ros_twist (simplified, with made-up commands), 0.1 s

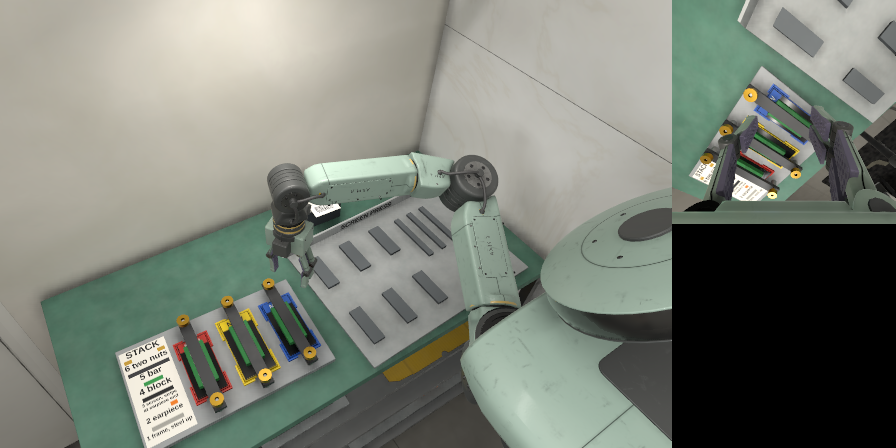R 652 182 161, 1 1 -100, -81 -59 -1, 66. Base. Camera 62 479 1021, 56 -39 -73, -53 -84 4

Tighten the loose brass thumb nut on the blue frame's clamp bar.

twist: {linear: {x: -0.096, y: -0.041, z: 0.073}, angular: {x: 0.04, y: -0.01, z: 0.62}}
gripper: {position: 0.073}
cmd_vel: {linear: {x: 0.000, y: 0.000}, angular: {z: 0.00}}
